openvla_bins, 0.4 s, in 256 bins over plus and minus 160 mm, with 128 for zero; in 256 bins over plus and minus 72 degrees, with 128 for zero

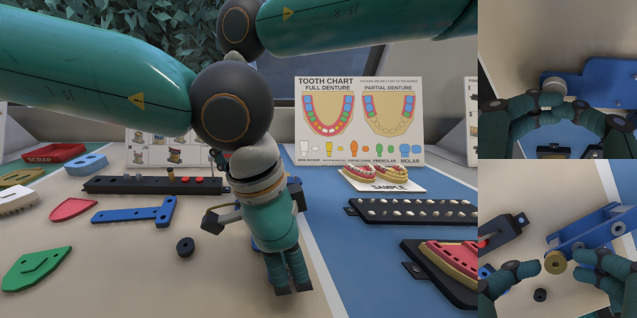R 8 37 322, 1 88 47, 90 20 -39, 34, tips 0 -26 129, 12 24 131, -12 25 130. L 74 153 238, 35 83 43, 1 -46 89, 0, tips 0 2 127, 12 -2 128, -12 -2 130. Base. Head 0 28. Camera 1070, 0 -88 -47

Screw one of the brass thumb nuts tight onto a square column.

128 128 128 128 51 87 69 128 128 128 128 128 128 128 128 128 128 128 128 128 128 128 1 128 128 128 128 128 128 128 128 128 128 128 128 128 128
